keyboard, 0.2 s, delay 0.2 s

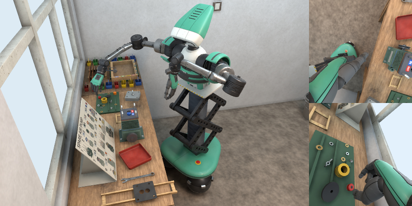R -447 985 1617, -15 99 6, -36 0 -93, 20, tips 15 22 124, 15 71 125, 7 43 74, -10 40 66, -21 39 60. L 13 790 1315, -71 61 36, -54 -79 29, 11, tips 69 -88 87, 29 -110 120, 5 -117 127, -18 -109 121, -42 -93 104. Base. Camera 1057, -2 56 83, 100 4 0

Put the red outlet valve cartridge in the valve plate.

R> x1 L> x1
